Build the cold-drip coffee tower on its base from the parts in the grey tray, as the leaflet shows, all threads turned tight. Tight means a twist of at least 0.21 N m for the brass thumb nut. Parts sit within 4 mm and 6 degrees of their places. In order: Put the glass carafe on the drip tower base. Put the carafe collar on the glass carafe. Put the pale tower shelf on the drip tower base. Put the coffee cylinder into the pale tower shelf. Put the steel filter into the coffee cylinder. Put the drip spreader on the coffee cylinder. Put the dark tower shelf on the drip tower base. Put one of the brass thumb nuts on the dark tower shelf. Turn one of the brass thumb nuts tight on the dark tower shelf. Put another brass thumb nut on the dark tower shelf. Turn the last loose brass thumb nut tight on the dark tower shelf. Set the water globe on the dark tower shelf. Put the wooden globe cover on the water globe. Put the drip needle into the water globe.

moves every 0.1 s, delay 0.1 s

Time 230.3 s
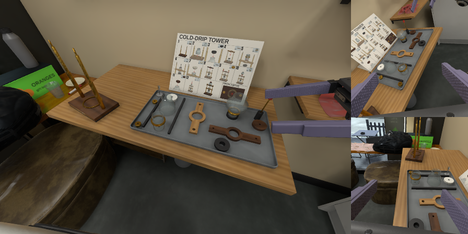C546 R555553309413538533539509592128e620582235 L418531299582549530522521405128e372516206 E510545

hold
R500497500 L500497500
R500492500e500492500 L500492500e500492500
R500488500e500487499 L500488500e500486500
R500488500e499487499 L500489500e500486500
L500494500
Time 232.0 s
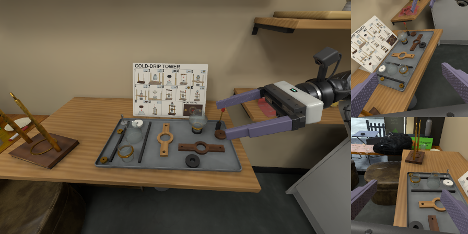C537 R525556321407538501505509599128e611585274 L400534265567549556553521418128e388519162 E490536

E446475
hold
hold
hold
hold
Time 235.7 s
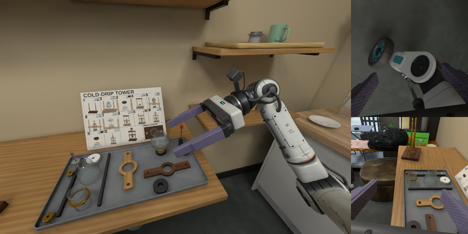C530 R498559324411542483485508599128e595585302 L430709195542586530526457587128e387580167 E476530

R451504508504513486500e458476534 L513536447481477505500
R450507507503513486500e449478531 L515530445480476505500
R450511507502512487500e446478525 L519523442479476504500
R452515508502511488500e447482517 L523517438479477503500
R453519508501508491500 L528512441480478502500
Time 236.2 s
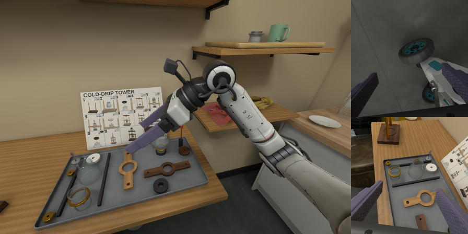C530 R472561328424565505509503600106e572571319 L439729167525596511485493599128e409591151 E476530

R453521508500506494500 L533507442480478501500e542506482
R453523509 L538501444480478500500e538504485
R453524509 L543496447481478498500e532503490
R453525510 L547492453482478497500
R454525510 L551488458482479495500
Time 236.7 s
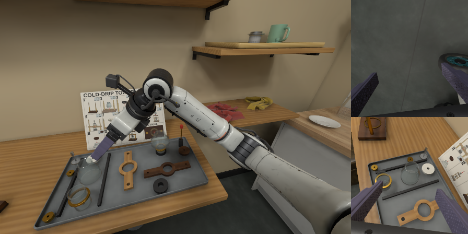C530 R444574333434574513520501598106e549569321 L459732132526595482443531576128e429594143 E476530

R454525511 L555484464483479494500
R454525512 L558482471484478493500
R455526511 L562480478485478492500
R459526510 L563478486486478492500
R469525508 L564476495488478491500
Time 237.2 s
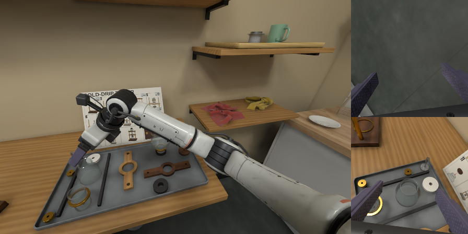C530 R419587339434574513520501598106e531569316 L490723113548582469424556534128e440595141 E476530

R481521505 L564475504490477490500
R491513502 L563475514491476489500
L561474521492476489500
L557475530494476490500
L553476537496476490500
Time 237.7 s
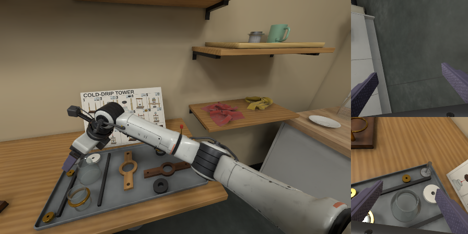C530 R410596341433573513520501598106e524569313 L524710117573566482432572488128e453594140 E476530

L546478543498477490500
L538479544499478491500
L527484539500482493500
L517489528501488496500
L508494514501494498500
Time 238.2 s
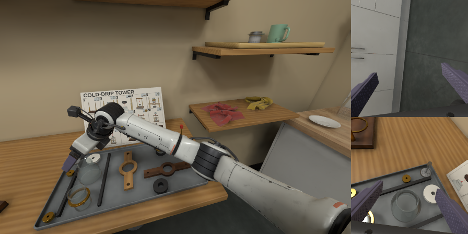C530 R410596341433573513520501598106e524570313 L547698139584552512456581461128e467593142 E476530

L503498505
hold
hold
R500511500501500500486
R500523500
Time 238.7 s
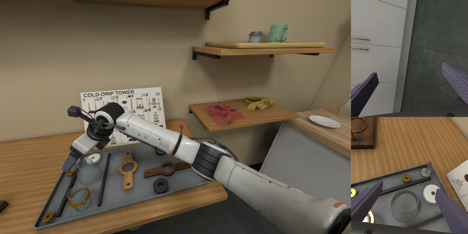C530 R410596341433573513520501598106e524570313 L550697143585550517459582459128e469592142 E476530

R500532500
R500534500
R500534500
R501531500
R501525500
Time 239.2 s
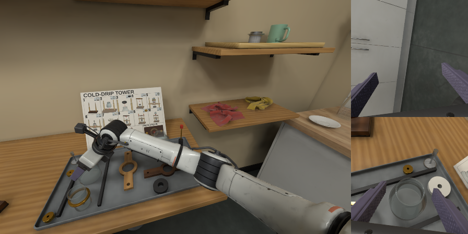C530 R410612341433573514520500598092e526577310 L549697143585551517459582460128e469592142 E476530

R500518500
R500509500
hold
hold
R500500500500500500460
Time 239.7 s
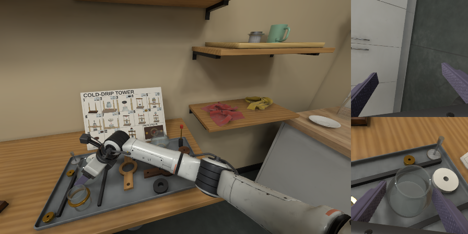C530 R410620341433573514520500598092e526580309 L549697143585551517459582460128e469592142 E476530

R500500500500500500460
R500500500500500500460
R500500500500500500460
R500500500500500500490
R500500500500500500490
R500500500500500500490
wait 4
R500486500
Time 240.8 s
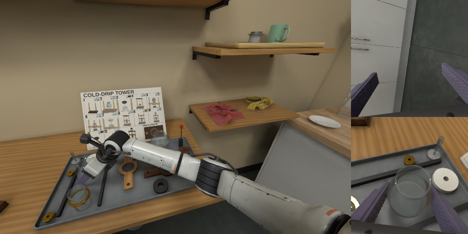C530 R410620341433573514520500598079e526580309 L549697143585551517459582460128e469592142 E476530

R500472499e497491504
R503459497500501500500e499488506
R509454493500502499500
R516453489500508500500
R522455483500514500500
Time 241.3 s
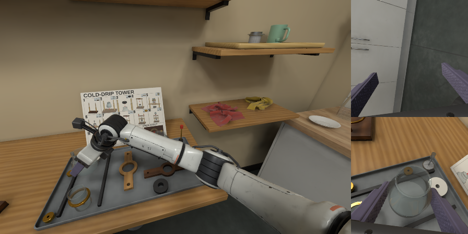C530 R413602339434573516523499597079e527575312 L549697143585551517459582459128e469593142 E476530

R526458477500517500500
R527462472499518500500
R526467468499519499500
R524470465500518499500
R518477466500513500500e488478503
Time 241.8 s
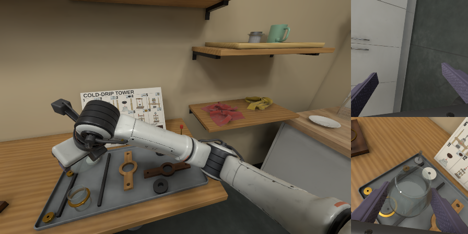C530 R427581325442573536553500585079e529571314 L549697143585551517459582459128e469593142 E476530

R512484471500509500500e494473507
R507493484e496481504
R502498494
hold
L500500500
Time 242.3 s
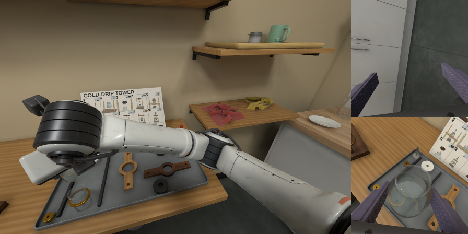C530 R431575315447573543562500578079e526563316 L549697143585551517459582459128e469593142 E476530

hold
B500500504
B500500511
B500500519
B500500526
R500500499 B500500533
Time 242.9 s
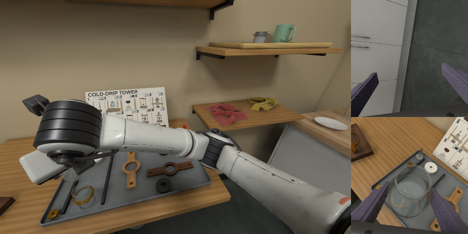C530 R431575315447573543562500578079e526563316 L549697142585551517459582459128e469593142 E476530

B500500541
R499500499 B500500548
B500500553
B500500559
L501500501 B500500564
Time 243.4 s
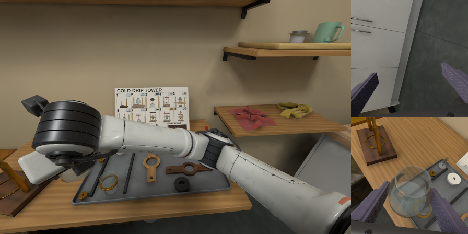C530 R431575315447573543562500578079e525563316 L549697142585551517459582459128e469593142 E476530

B500500569
B500500573
B500500577
B500500579
B500500581
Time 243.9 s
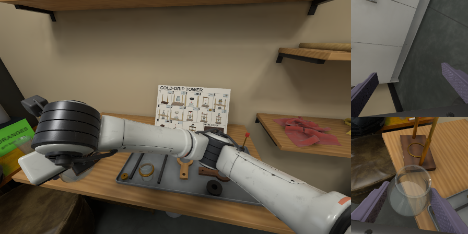C530 R431575315447573543562500578079e525563316 L550697143585550517459582460128e469593142 E476530

B500500582
B500500583
B500500583
B500500582
B500500580
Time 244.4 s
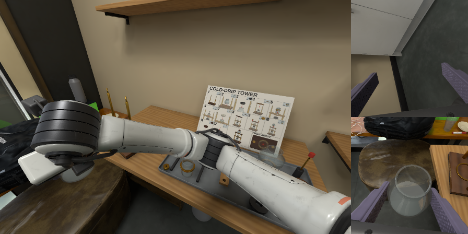C530 R431575315447573543562500578079e525563316 L550697143585550517459582459128e469593142 E476530

B500500578
B500500575
B500500571
B500500566
B500500562
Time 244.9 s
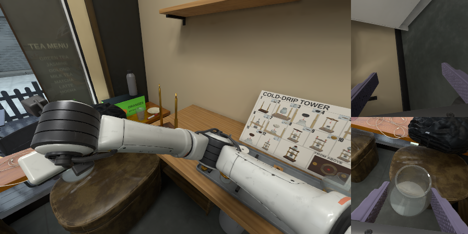C530 R431575315447573543562500578079e525563316 L550697143585550517459582459128e469593142 E476530

B500500556
B500500550
B500500544
L499500499 B500500537
B500500530
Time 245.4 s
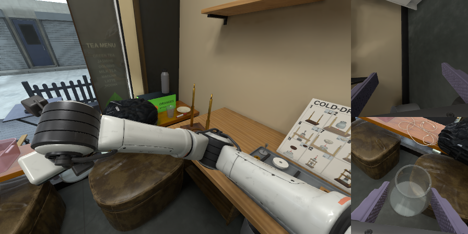C530 R431575315447573543562500578079e525563316 L550697143585551517459582460128e469593142 E476530

B500500522
R501500500 B500500515
R501500501 B500500507
B504500506
B514500514
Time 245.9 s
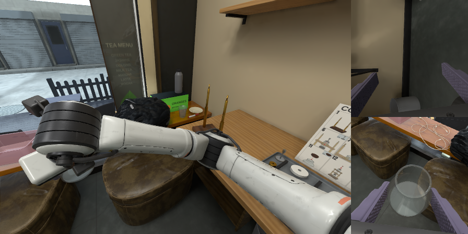C530 R431575315447573543562500578079e525563316 L549697142585551517459582460128e469593142 E476530

R500500501 B527501528
R499501502 B540502541
R498501501 B550502551
L500500501 B557502558
B561503563
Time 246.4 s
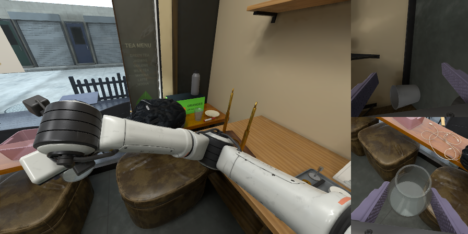C530 R431575315447573543562500578079e525563316 L549697143585551517459582460128e469593142 E476530

B563504565
R499500499 B561504564
B557504559
B550503552
B542502543
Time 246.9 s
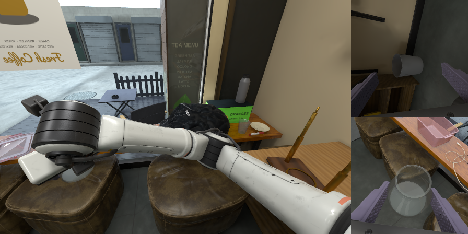C530 R431575315447573542562500578079e525563316 L550697142585551517459582459128e469593142 E476530

B531501532
L500500499 B518500519
R502498499
B500500496
B501500489
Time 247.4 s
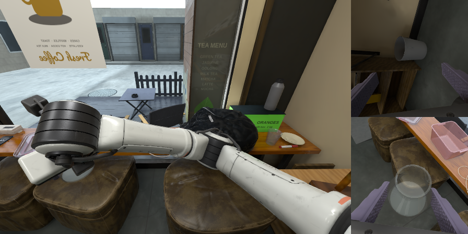C530 R431575315447573542562500578079e526563316 L550697142585550517459582459128e469593142 E476530

B504500482
B506500476
R501500501 L499500500 B507500469
B508500463
R501500501500501500500 B510499457
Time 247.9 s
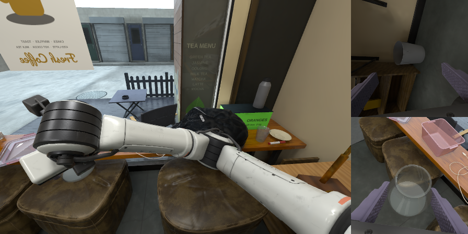C530 R431575315447573543562500578079e527563316 L549697143585551517459582459128e468593143 E476530

L500500500 B511499452
B512499446
B512500441
B513500436
B514499432
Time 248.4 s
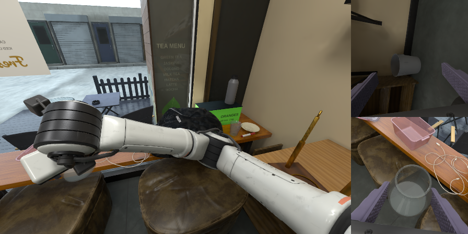C530 R432575315447573543563500578079e526563316 L549697142585551517459582460128e469593142 E476530

B515499428
L500500500 B516499425
B516499422
B517498420
B517498418
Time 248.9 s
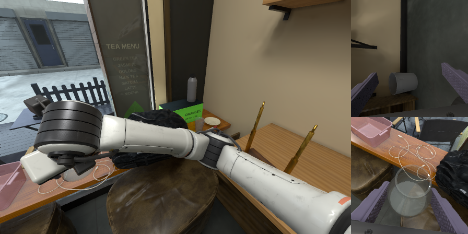C530 R432575315447573543563500578079e526563316 L549697142585550517459582460128e469593142 E476530

B517499417
B517499416
B518499416
B518499416
R501500501 B517499417
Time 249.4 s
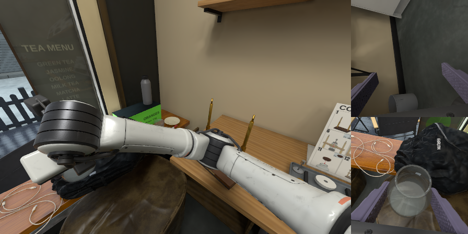C530 R432575315447573543563500578079e526563316 L549697142585550517459582460128e469593142 E476530

B517498419
B517498421
B516499424
B515499427
B514499430
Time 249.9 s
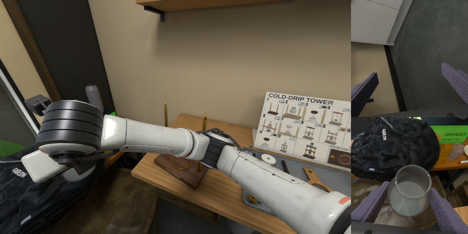C530 R432575315447573543563500578079e526563316 L549697142585550517459582459128e469593142 E476530

B514499434
R500500500 B513500439
B512500443
R499499499 B511499448
B510499454
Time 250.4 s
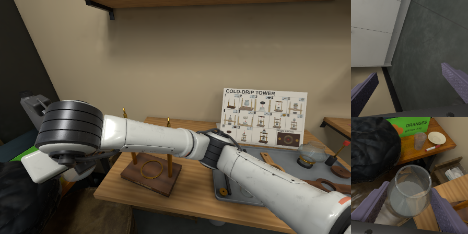C530 R432575315447573543563500578079e526563316 L549697142585550517459582460128e469593142 E476530

B508500461
R500500499 B507500467
B506500472
R500500500 B504500479
B503500486
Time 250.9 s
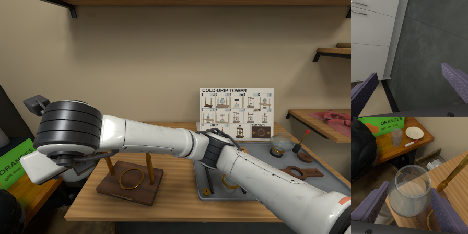C530 R432575315447573543563500578079e526563316 L549697142585550517459582460128e469593142 E476530

R499499499 L501500500 B501500493
hold
hold
hold
R500500500
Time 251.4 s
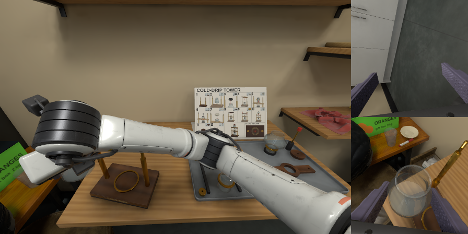C530 R431575315447573543563500578079e525563316 L549697142585550517459582460128e469593142 E476530

hold
hold
R507506501500506500500e504497503
R515513504500513500500e506493505
R521519510500519500500e507490506
R523522516500523500500e503488504
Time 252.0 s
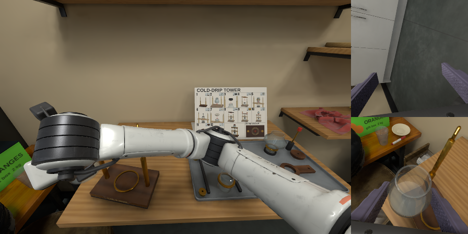C530 R435579316453573550572500569079e526561317 L549697143585550517459582460128e469593142 E476530

R523524521500524500500e501487503
R522525524500525500500e499487502
R522527526499525500500e498488501
R520528527499525500500e496489500
R520531528500524500500e494489499
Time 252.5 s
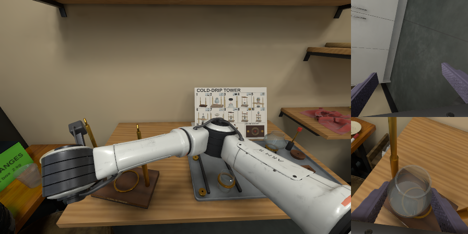C530 R446592327477573564594500534079e527555319 L549697142585550517459582459128e469593142 E476530

R518534525500522500500e495490499
R512531517500513500500e495490499
R506525509500504500500e498493500
R502514503
R501504501
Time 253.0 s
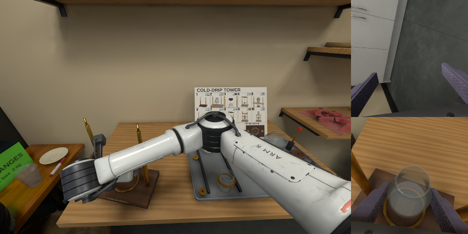C530 R454609339498573569600500503079e525550318 L549697142585550517459582460128e469592142 E476530

hold
hold
hold
R498503494
R496507488e491497496
R497509490500500499500e491496496
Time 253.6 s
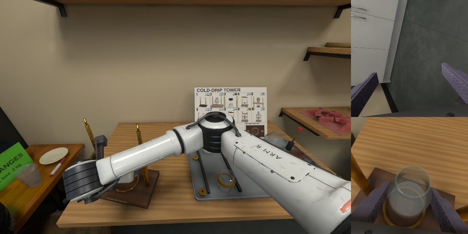C530 R454609338498573568600500504079e525550318 L549697142585551517459582459128e469592142 E476530

R498509496e493496497
R500509499
R500508499
R500505499
hold
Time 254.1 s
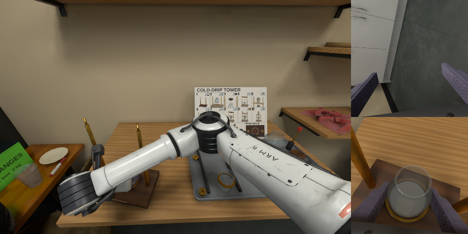C530 R453615335498573568600499503079e522549317 L549697142585551517459582460128e469592142 E476530

R500501500
hold
R500501500500500500515
hold
hold
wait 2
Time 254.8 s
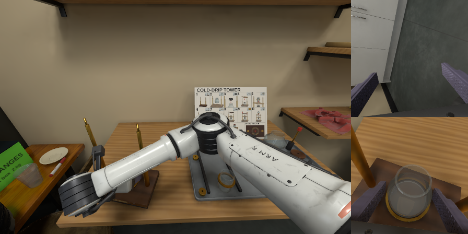C530 R453615335498573568600499504094e522550317 L549697142585551517459582460128e469592142 E476530

hold
R500490495
R501479488
R500471483e494481498
R500467480e494470497
R502464475497499500500e495457495
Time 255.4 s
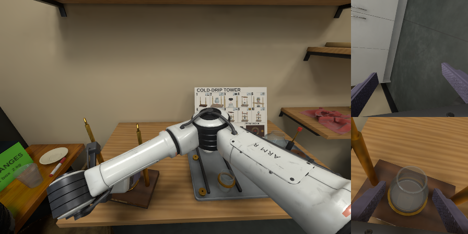C530 R453608331498573568600500504094e521545317 L549697142585551517459582459128e469592142 E476530

R507466471492498499488e502454496
R520477472487498499500e518468504
R533490478485497499500
R542502488486497499500
R545509497490498499500
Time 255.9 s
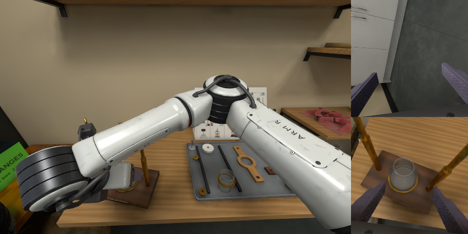C530 R461593317495583556600500508091e528528318 L549697143585550517459582460128e469592142 E476530

R540511502494499499500
R531509504496500499500
R517505503
R505502501499500499500
hold
